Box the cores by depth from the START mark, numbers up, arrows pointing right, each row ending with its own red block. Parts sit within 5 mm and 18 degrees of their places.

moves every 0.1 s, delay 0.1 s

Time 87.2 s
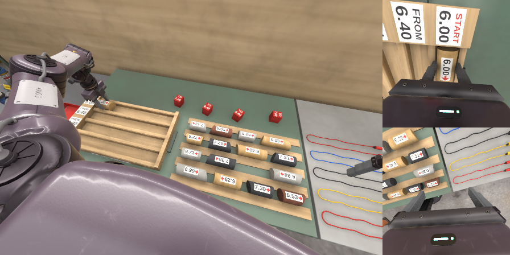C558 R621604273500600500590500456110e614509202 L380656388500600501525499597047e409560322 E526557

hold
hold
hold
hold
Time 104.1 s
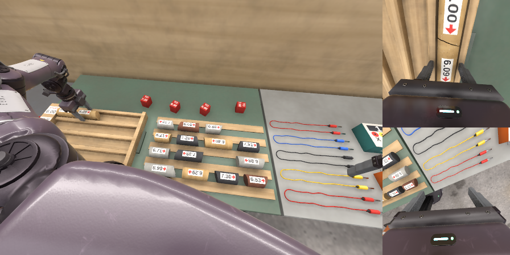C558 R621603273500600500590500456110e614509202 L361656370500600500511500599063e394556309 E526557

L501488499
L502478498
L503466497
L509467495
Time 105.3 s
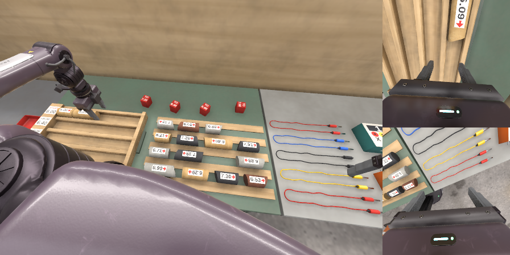C557 R621603273500600500590500456110e614509202 L393642360499600500511500599063e382553291 E526557

L552499483e502502502
L552499482e503501506
L552499482
L552499482
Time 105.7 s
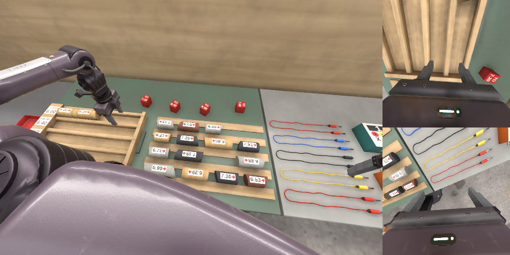C558 R621603273500600500590500456110e614508202 L416642353499600500511500599063e382554291 E526557

L552499483
L551500483
L551501483
L550503483e519494530
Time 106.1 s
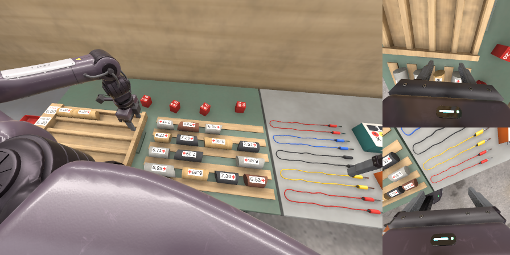C557 R621603273500600500590500456110e614509202 L439642346499600500511500599063e386552298 E526557

Re500498503 L549506483500499499500e524492532
L544507484
L535506488
L524505491
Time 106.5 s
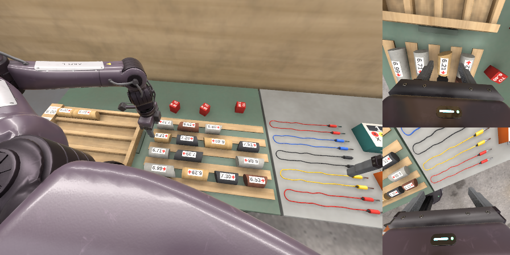C558 R621604273500600500590500456110e613508202 L459645340500600500510500599063e395550311 E526557

L512503495
L505501497
hold
hold
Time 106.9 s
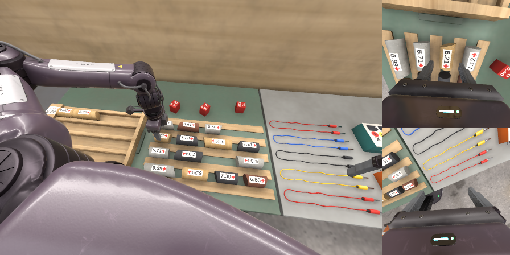C558 R621604273500600500590500456110e613508202 L465646338500600500510500599063e399550316 E526557

hold
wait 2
L498500500
hold
hold
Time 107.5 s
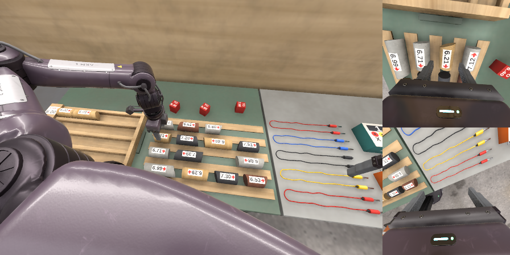C558 R621604273500600500590500456110e613508202 L464646338500600500510500599063e399550316 E526557

hold
L499507499
L498516499500501500500
L498521499
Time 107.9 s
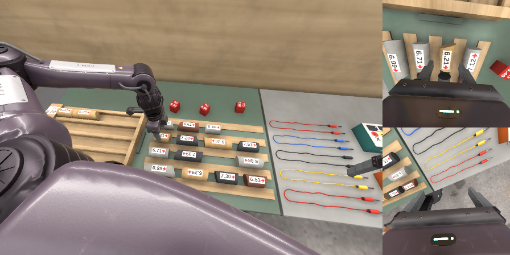C557 R621604273500600500590500456110e613508202 L464649338500600500511500599063e399550316 E526557

L499523500
L500520499
L500515499
L499509499
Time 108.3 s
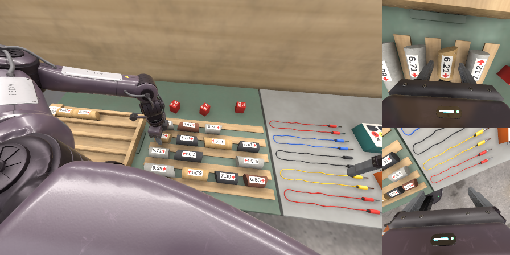C558 R621604273500600500590500456110e613508202 L464658338500600500511500599063e402553318 E526557

L499504499
L500501499
hold
hold
L500499500500500500467
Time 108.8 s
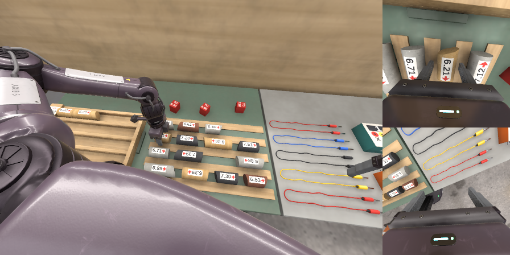C558 R621604273500600500590500456110e613508202 L464660338500600500511500599063e402554318 E526557

hold
L499499499
hold
hold
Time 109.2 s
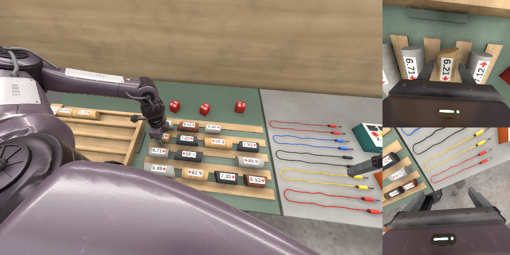C558 R621604273500600500590500456110e613508202 L464660338500600500511500599058e402554318 E526557

hold
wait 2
L500499499
L500493499
L500484499
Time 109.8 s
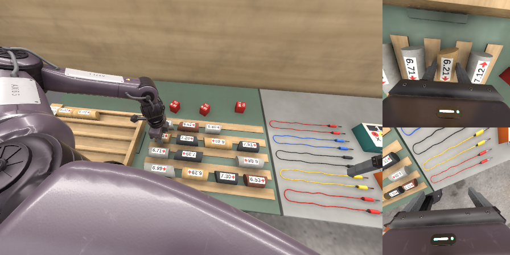C558 R621604273500600500590500456110e613508202 L464660338500600500511500599047e402554318 E526557

L499468500e494489496
L498455500
L492458502
L483469505
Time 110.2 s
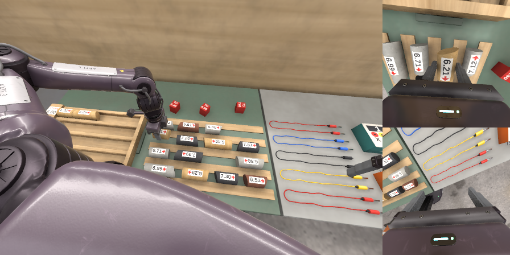C558 R621604273500600500590500456110e614509202 L463648338500600500511500599047e399550315 E526557

L470483511
L460494515
L453499517
L450499519
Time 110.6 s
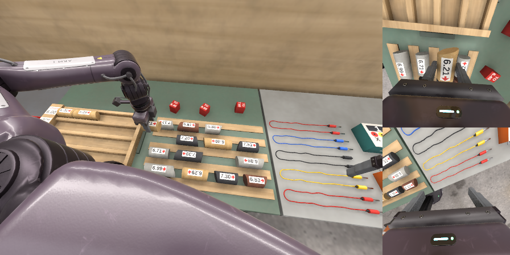C558 R621604273500600500590500456110e613509202 L451640343500600500511500599047e391550306 E526557

L449499519
L450498518
L450498518
L450498519e496504491
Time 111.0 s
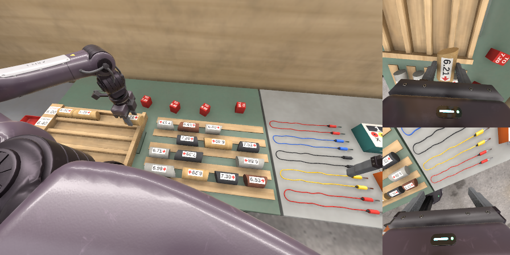C558 R621604273500600500590500456110e614509202 L429640351501600500511500599047e385552296 E526557

L450499519e499504495
L450498518e501502499
L451498517e502500504
L454498517
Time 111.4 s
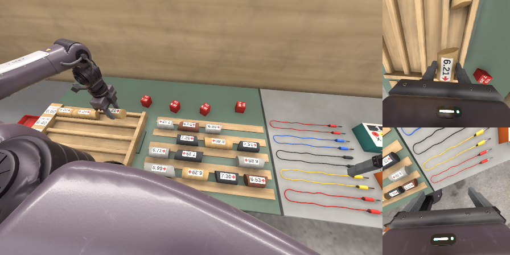C558 R621603273500600500590500456110e614508202 L407639360501600499511500599047e383553293 E526557

L462500514
L471501511
L482501506
L493500503
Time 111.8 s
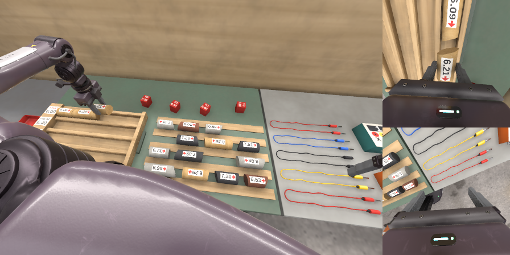C558 R622603273500600500590500456110e614508202 L389640366501600500511500599047e385552296 E526557

L498499500
hold
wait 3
L501497498
L502497497
